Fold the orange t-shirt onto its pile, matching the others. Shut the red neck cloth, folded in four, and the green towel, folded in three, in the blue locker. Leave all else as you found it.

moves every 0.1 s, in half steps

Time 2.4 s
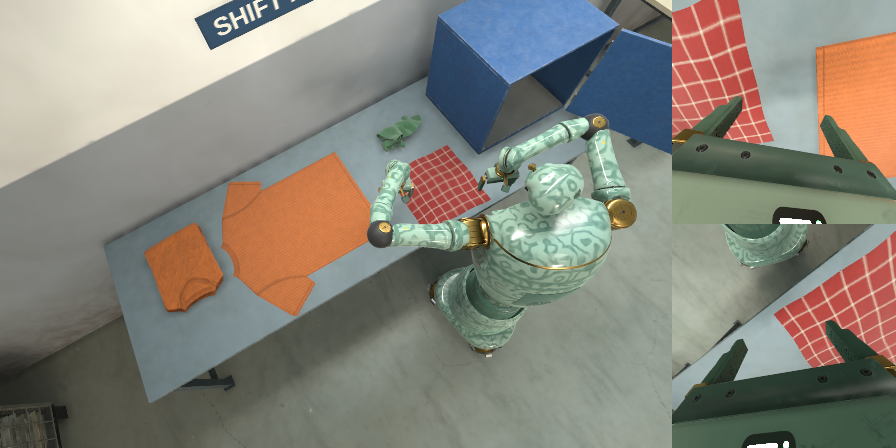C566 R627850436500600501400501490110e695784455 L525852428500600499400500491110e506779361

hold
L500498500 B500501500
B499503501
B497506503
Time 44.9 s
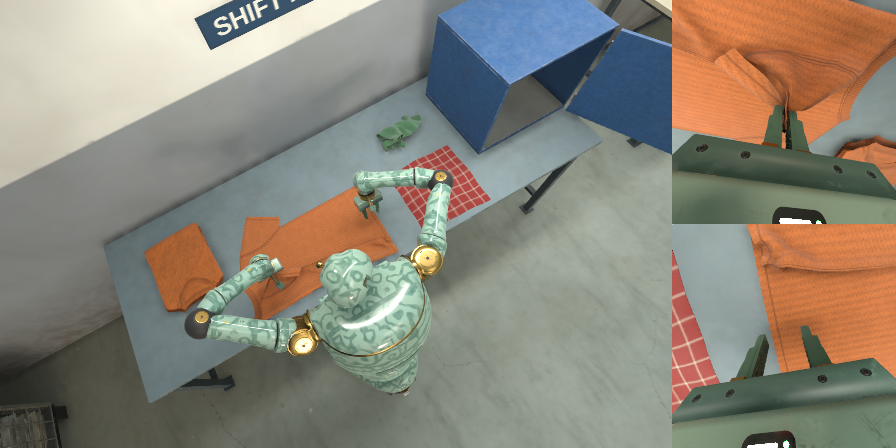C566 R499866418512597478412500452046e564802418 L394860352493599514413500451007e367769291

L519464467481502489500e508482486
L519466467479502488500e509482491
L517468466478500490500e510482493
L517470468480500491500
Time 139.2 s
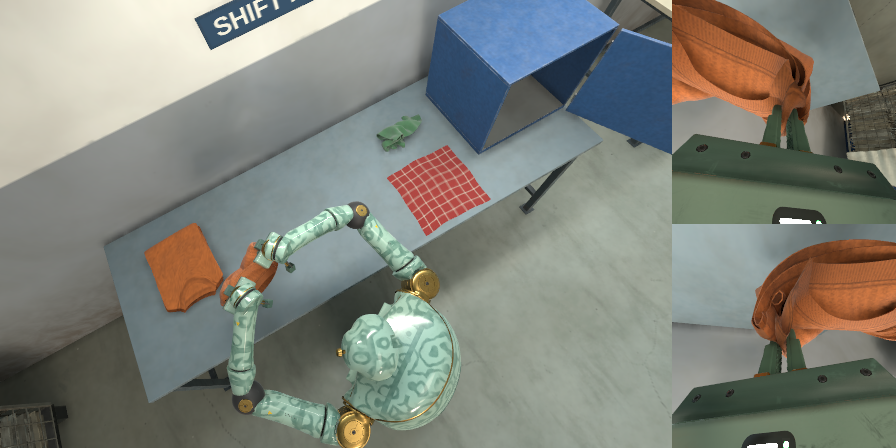C566 R400792355448581527454500411008e487775377 L380791318448581526454500411009e405780240

B525543478
B525543478
B525543478
B524543478
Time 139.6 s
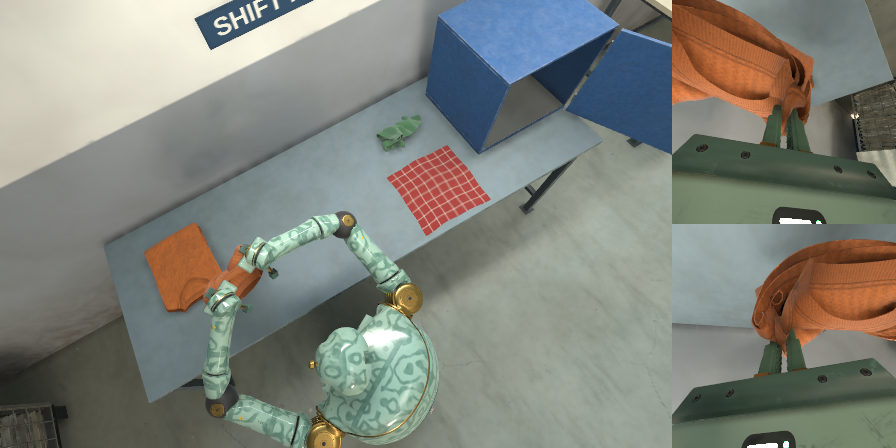C566 R388792352450581530448500414008e476775369 L365791317450581530449500414009e386780237

B524543478
B525543478
B525543478
B524542478
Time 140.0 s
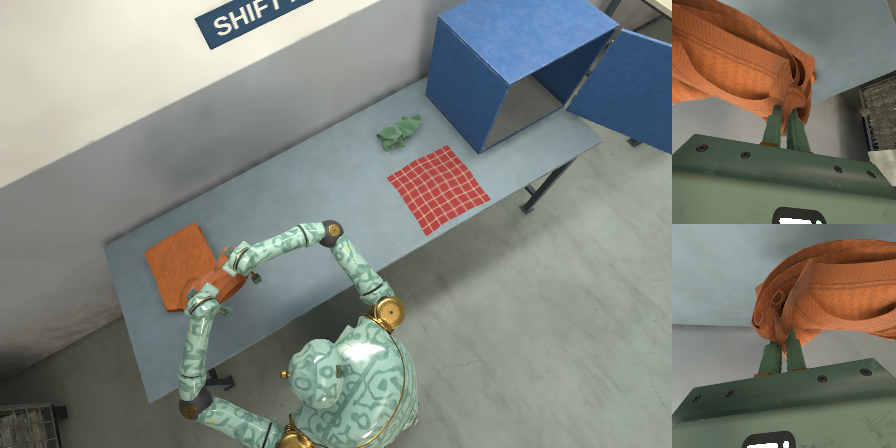C566 R376792351452581533443500418008e465775361 L351791317452581533443500418009e366780236

B524541479
B524542479
B524542479
B524541479
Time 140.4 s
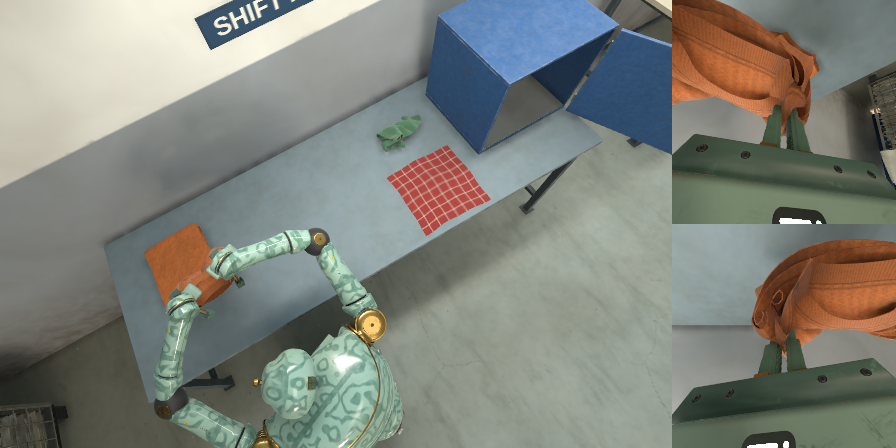C566 R366792350454581536439500421008e454775355 L339791318454581535439500421009e347780236

B524541479
B523540480
B522539480
B522539480
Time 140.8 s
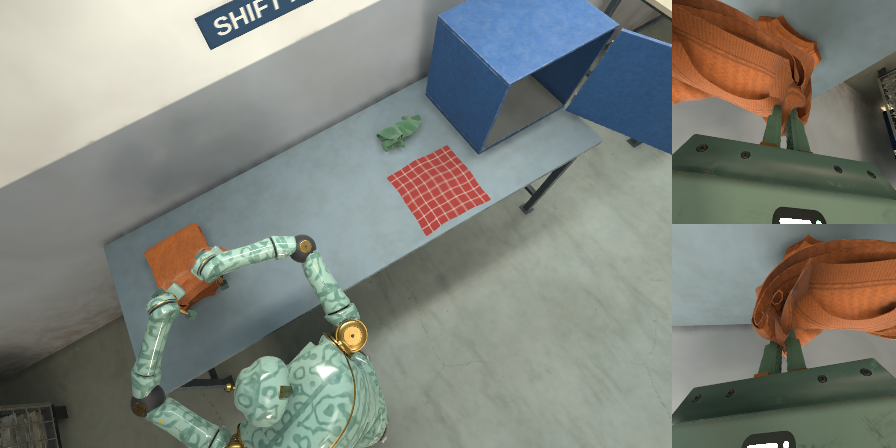C566 R354792350457581539434500425008e442775349 L326791319456581538434500425009e329780237

B522538480
B522538481
B521537482
B521536481
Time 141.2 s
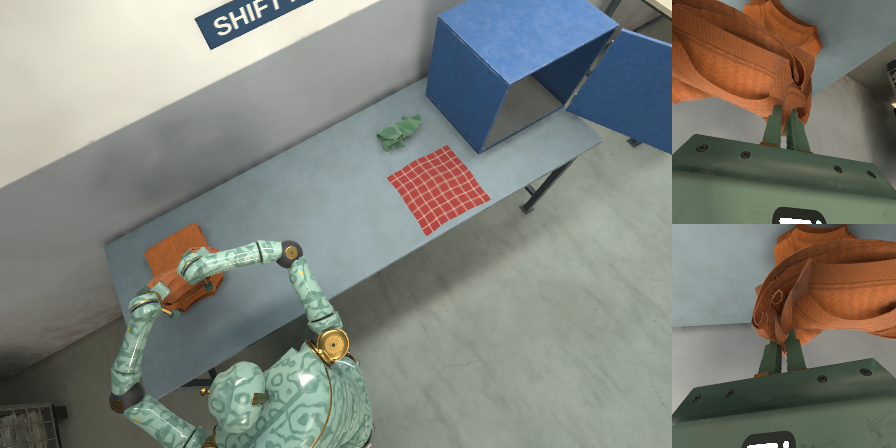C566 R342792350459581541429500430008e431775345 L312791322459581541429500429009e312780240

B520535482
B519535482
B519534483
B519533483
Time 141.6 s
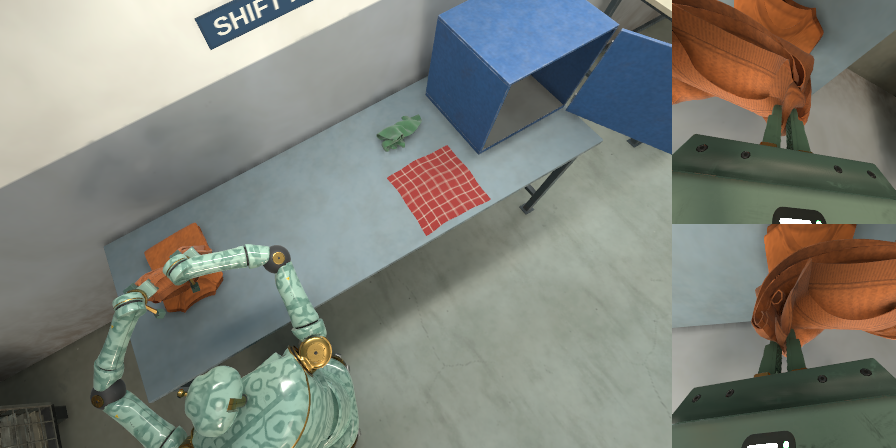C566 R333792351461581544425500433008e421775341 L301791324461581543426500433009e296780242

B518532484
B517530485
B517530484
B517529485
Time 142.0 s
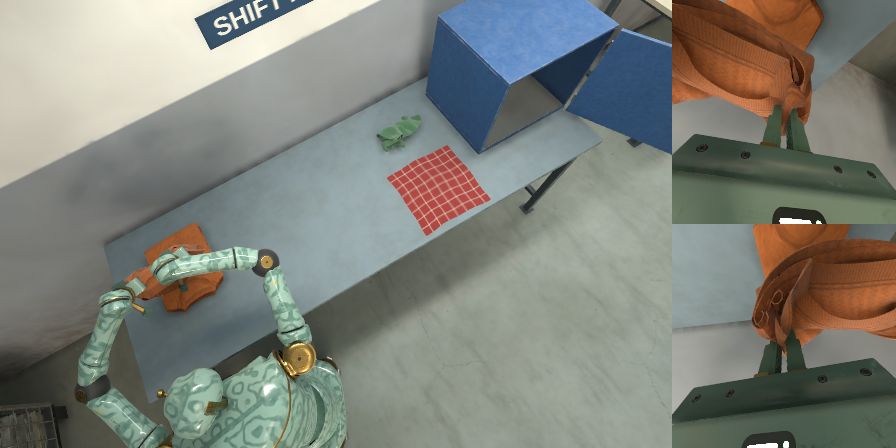C566 R324792353464581545422500437008e412775338 L291791327463581545423500437009e282780246

B516528486
B515527486
B514525487
B514524488
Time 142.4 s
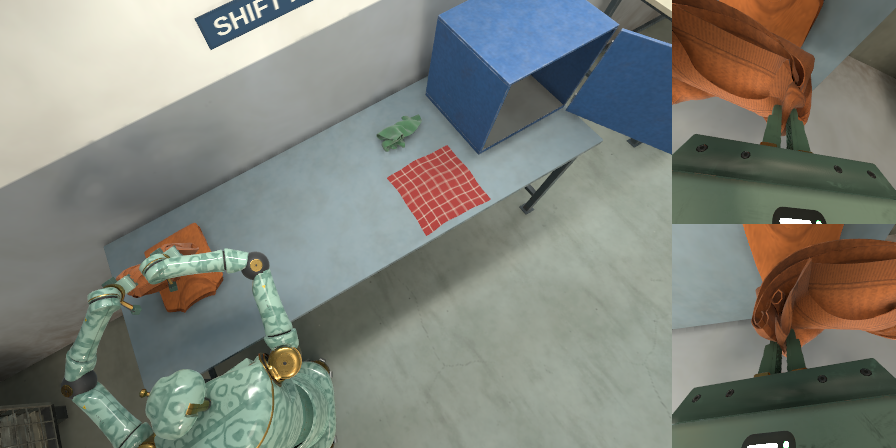C566 R317792354465581547420500440008e404775336 L283791330465581546420500440009e271780249

B513523488
B513522489
B512521490
B511520490
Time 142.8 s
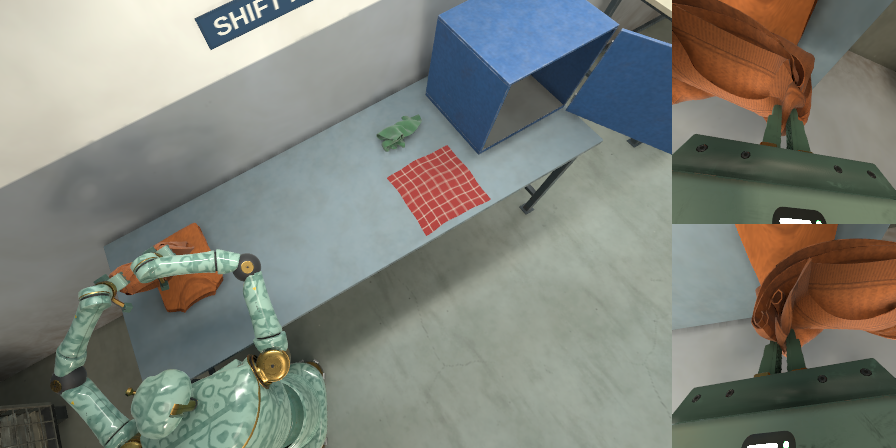C566 R311792356467581548418500443008e397775335 L276791333466581547418500443009e261780252

B510519490
B510517491
B509516492
B508515493
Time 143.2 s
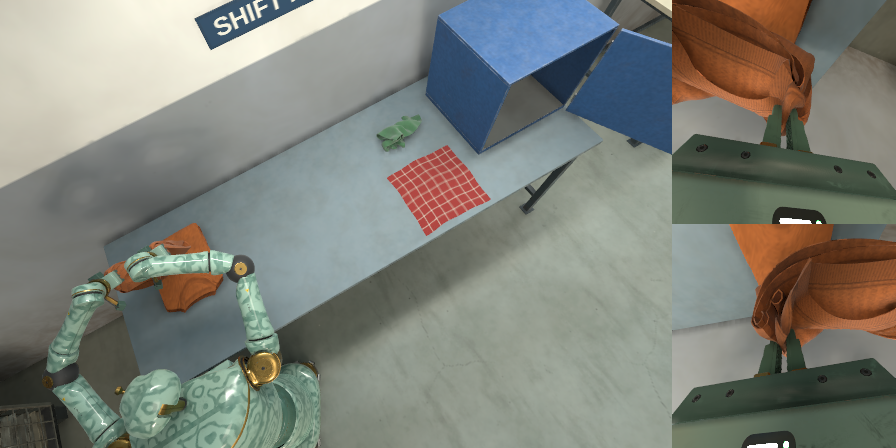C566 R306792357468581549417500445008e392775334 L271791335468581548417500445009e253780255

B507513493
B507512494
B506511495
B505509495
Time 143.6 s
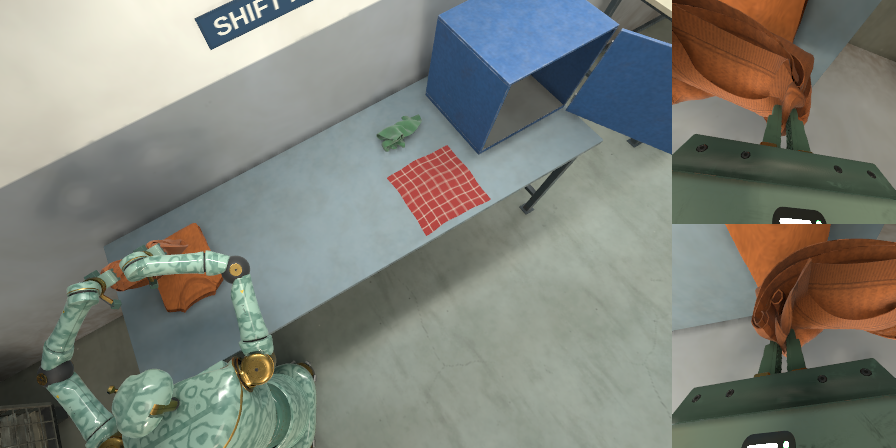C566 R303792358469581549416500446008e388775333 L267791337469581549416500446009e248780257

B504508496
B503506497
B503505497
B502504498
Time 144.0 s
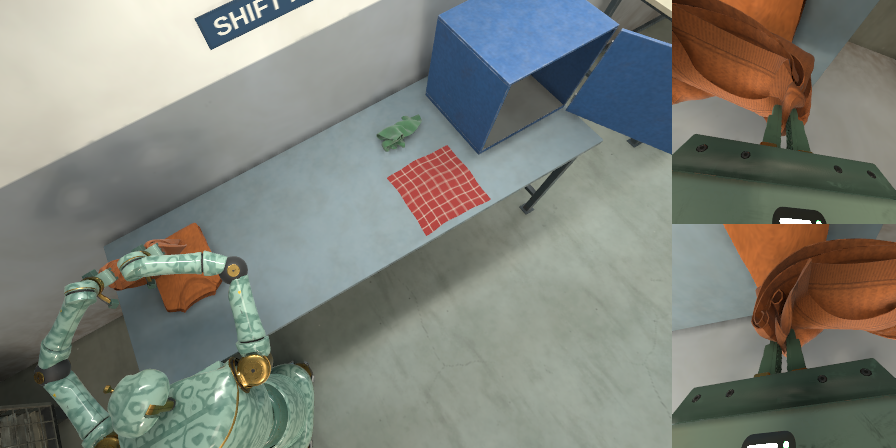C566 R302792359469581550415500447008e386775333 L266791337469581549415500447009e245780258

hold
hold
hold
hold
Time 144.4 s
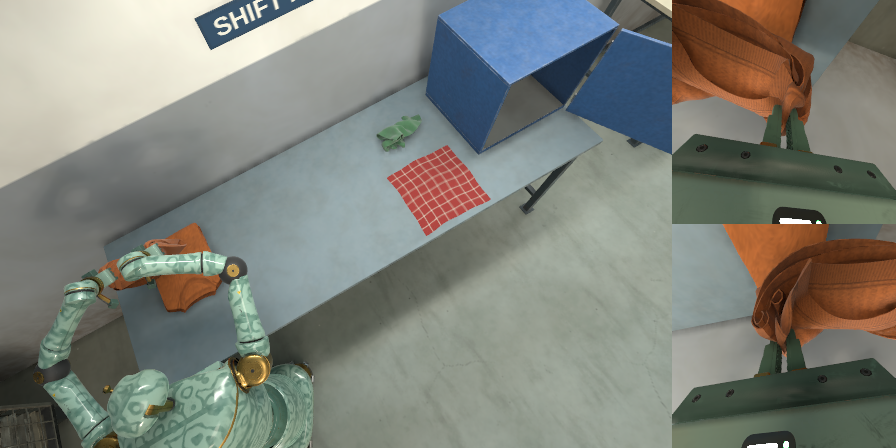C566 R301792359469581550415500447008e385775333 L265791337469581549415500447009e245780258

hold
hold
hold
hold
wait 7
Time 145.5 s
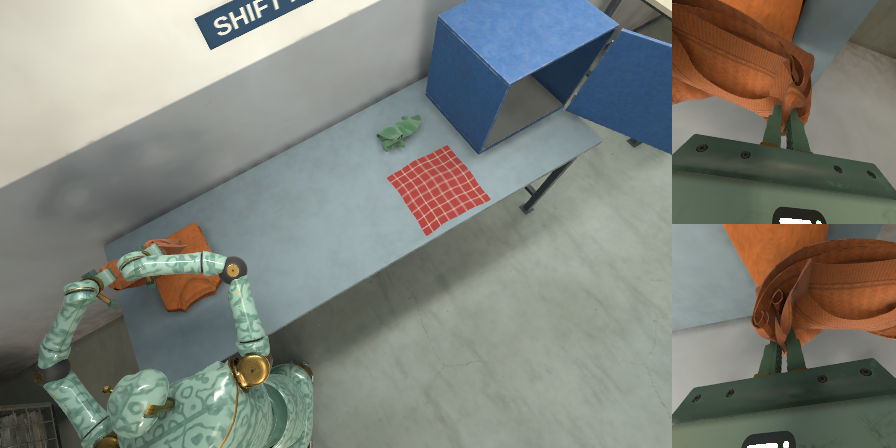C566 R301792359470581550415500447008e385775333 L265791337469581549415500447009e245780258

R500500504 L500500504
R498502514502500501500 L498502514502500501500
R495506526504500502500 L495508526504500502500
R493510534505500504500 L493510534505500502500
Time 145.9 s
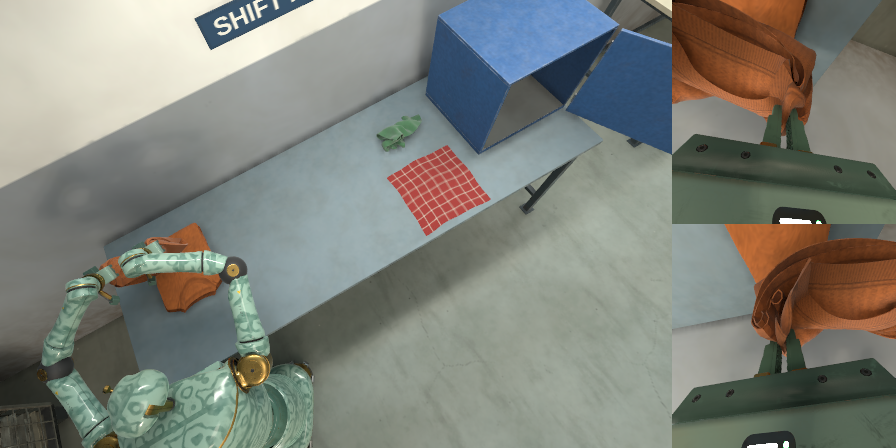C566 R301793362469581550415501447008e385776333 L265792341469581550415500447009e246782260

R493512539505502504500 L492512538505500504500
R493512541505502502500 L491514540505500504500
R490514542507500503500 L493516541507502503500
R490516542506500505500 L491518540507502503500
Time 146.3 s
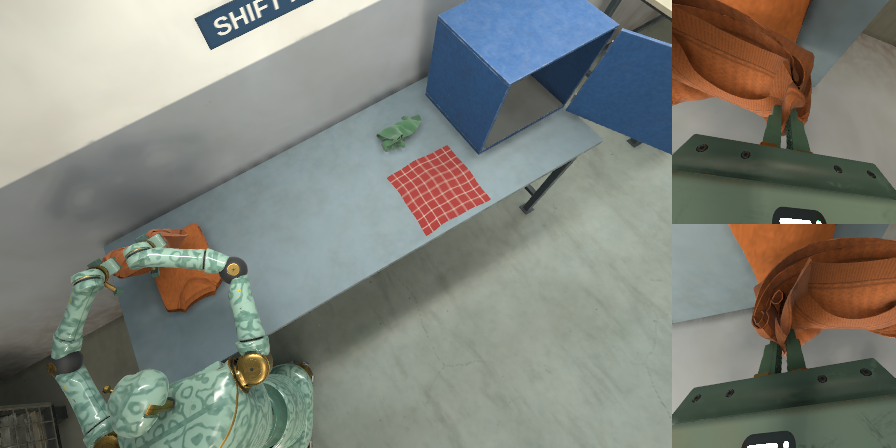C566 R299797372467578553415500447008e383781335 L263796350467578553415500447009e250786264

R491518540505500504500 L491518540507500503500
R492518536505500504500 L492518538505500502500
R489520534507500503500 L491520535505500504500
R489520534507502503500 L490520533506500505500
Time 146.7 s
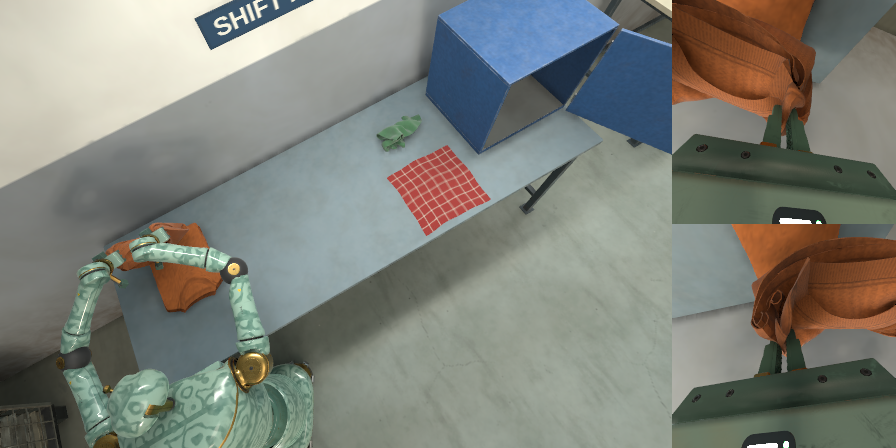C566 R296801380465575556415500447008e382785336 L260801359465576555415499447009e253789267

R488520532505502504500 L488522532507502503500
R489522530505500504500 L486522531507502503500
R489524530505500502500 L487524529505500502500
R489526528 L489526528504500502500
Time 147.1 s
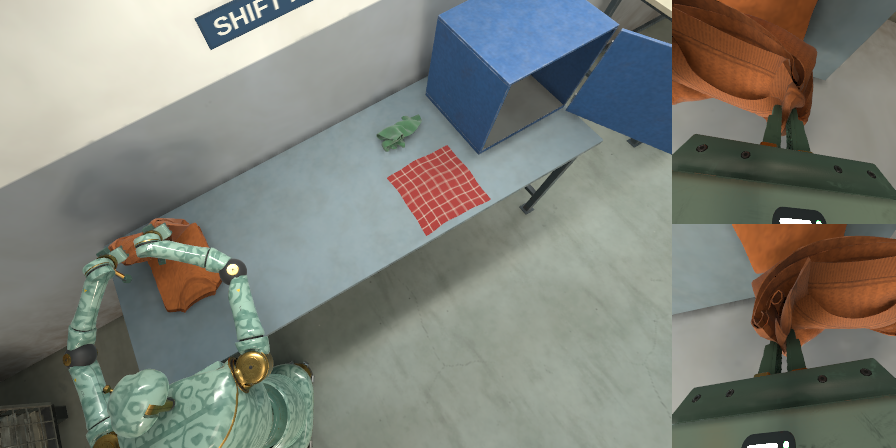C566 R294806386464573558415500447008e380790336 L258805365464573558415500447009e255793269

R488526527504500502500 L488526527504500502500
R487528525503500503500 L488528526504500502500
R488530526503500503500 L489532524504500502500
R489532524504502502500 L489534524503500503500
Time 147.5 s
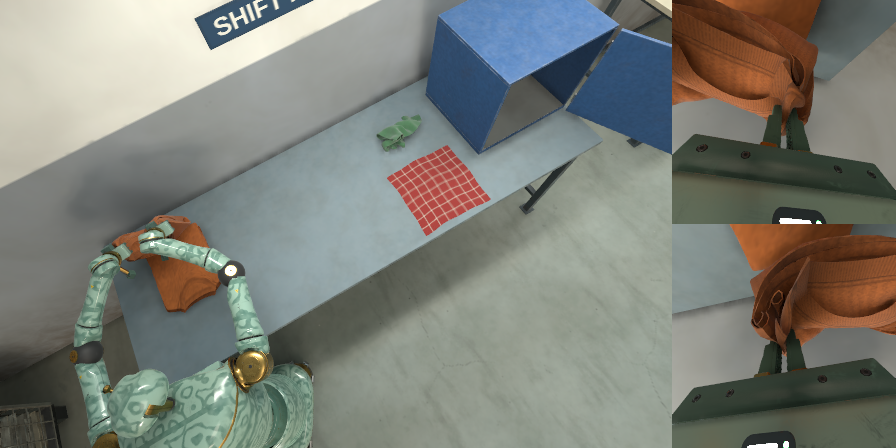C566 R291813393463572559415500447008e377794336 L255813371463572559415500447009e258796271

R487534523504502502500 L489534524503500503500
R488534521504500502500 L490534522504500502500
R491534520 L489534519504502502500
R493530516504500502500 L490530517504502502500
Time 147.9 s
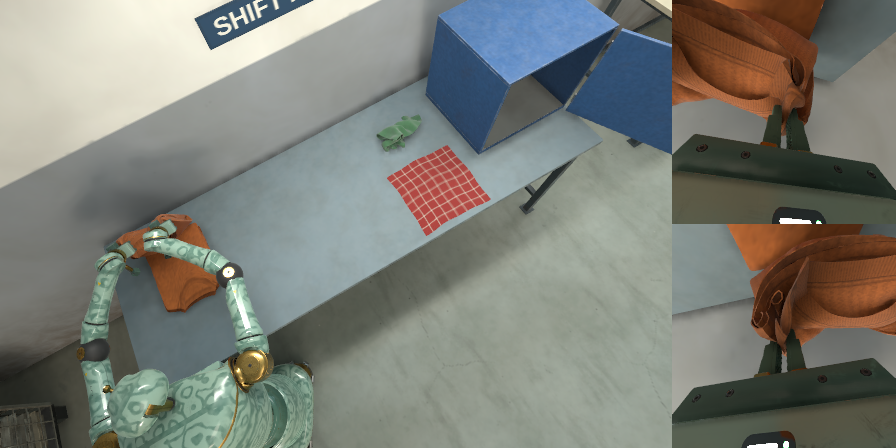C566 R288821398463571560415500447008e374798335 L252821376463571560415500448009e261799273

R492524512 L492524512
R497516507 L497516507
L499506502502500501500
R501500498
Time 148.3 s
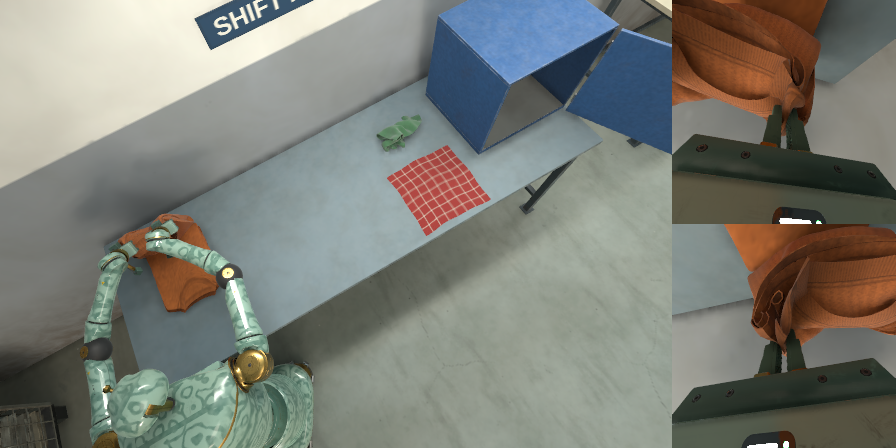C566 R287824399462570561415500447008e372800335 L251824378463570561415500448008e262801274

L501496498
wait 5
L501498498
R502504496 L502504495498500499500
R506510492496500498500 L504512491496500498500
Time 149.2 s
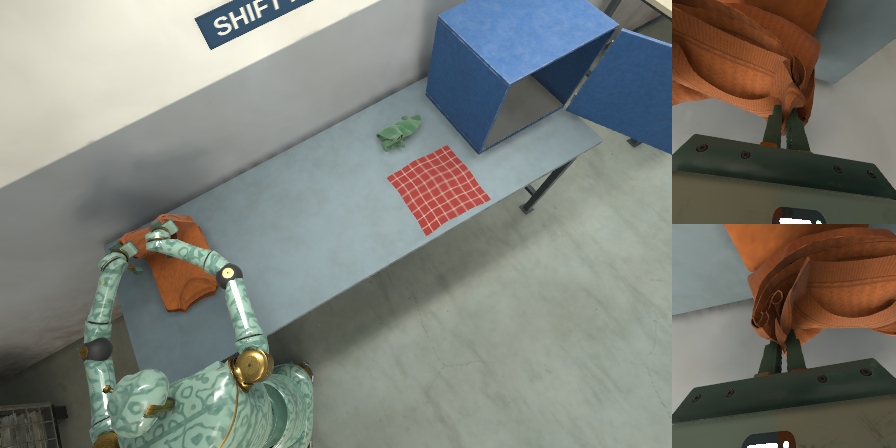C566 R287825399462570561415500447008e373800335 L252824378463570561415500447008e262801274

R510522487493502497500 L508520486495500498500
R513528482491502496500 L511528481491500496500
R513534477490500493500 L513534477490500493500
R516534474490500493500 L515534476490500493500
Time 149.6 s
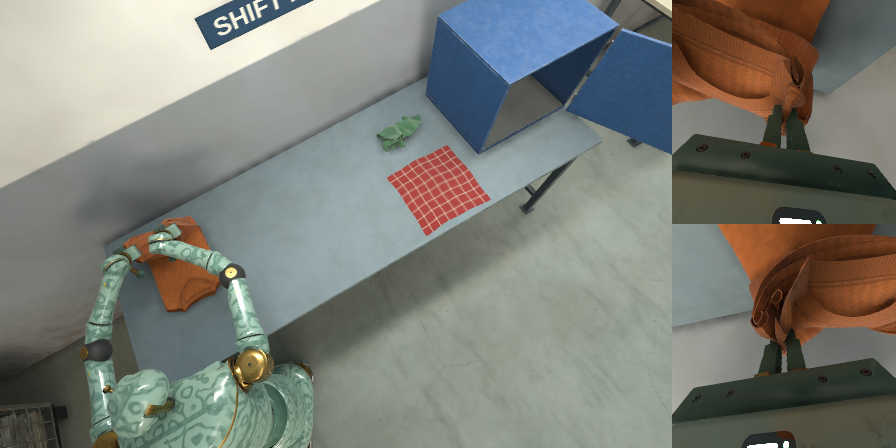C566 R290831395465575557415500447008e374803335 L253830374465575557415500447008e260804273

R517534472489500495500 L517534472490500493500
R518532471489500495500 L518532471491500496500
R518530471490500493500e515504505 L518532471491500496500
R518532469492502494500 L518530469492500494500
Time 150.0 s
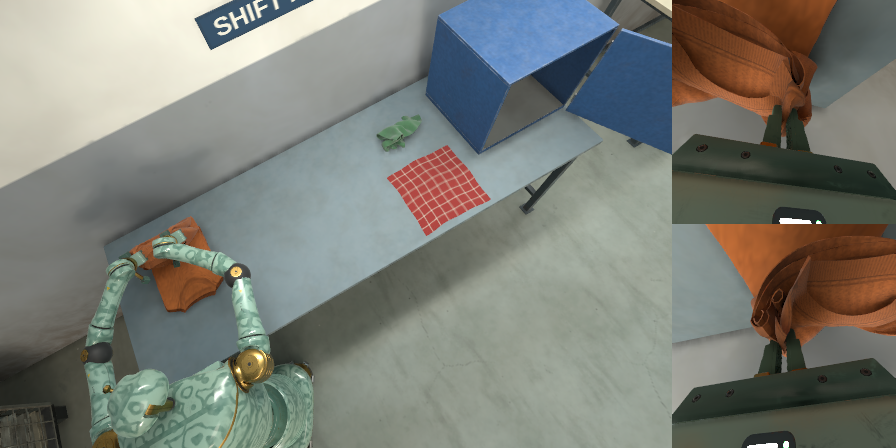C566 R293838390468580551415499447008e378805337 L257838368468580551415500447008e257809271

R521528468492502494500 L519528467492500494500e483510490
R520528465492500494500 L521528468491500496500
R522526466492500494500 L519526467489500495500
R520528465489500495500 L522528466490502493500
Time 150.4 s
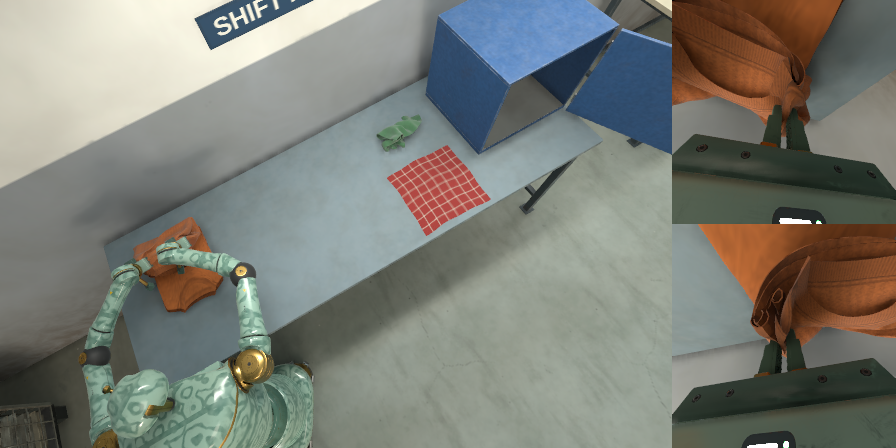C566 R297844383471584547415500448008e383807338 L261844362471584546415500447008e254812269

R519528467489500495500 L520528465492500494500
R519530467492500494500 L519528467491500496500
R521528468494500495500 L520528470493500497500
R519528467495500498500 L520528470495500498500
